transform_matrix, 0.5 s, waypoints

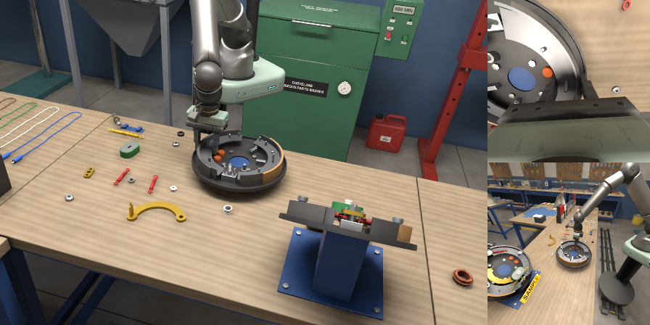R 409 -351 862, 0 0 -100, -78 -62 0, 43. Base. Camera 1275 -892 1507, -65 51 -56, 58 81 7
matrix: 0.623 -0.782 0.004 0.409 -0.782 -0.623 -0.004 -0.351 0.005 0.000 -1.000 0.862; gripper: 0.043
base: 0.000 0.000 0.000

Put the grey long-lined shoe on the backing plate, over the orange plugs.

matrix: 0.623 -0.782 0.004 0.409 -0.782 -0.623 -0.004 -0.351 0.005 0.000 -1.000 0.861; gripper: 0.058
